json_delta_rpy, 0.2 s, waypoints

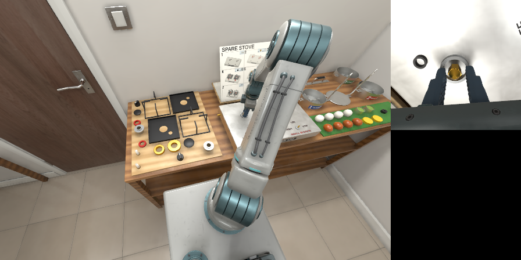R 486 -271 97, 0 0 -100, -89 45 0, 26. Base. Head -14 54. Camera -5 133 729, 57 -14 -81, -24 -97 0

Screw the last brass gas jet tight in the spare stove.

{"arm": {"position": {"x": 0.0, "y": -0.1, "z": -0.1}, "rotation": {"roll": 0.0, "pitch": 0.0, "yaw": 29.0}}, "base": {"forward": 0.1, "left": 0.0, "turn_left": 0.0}}
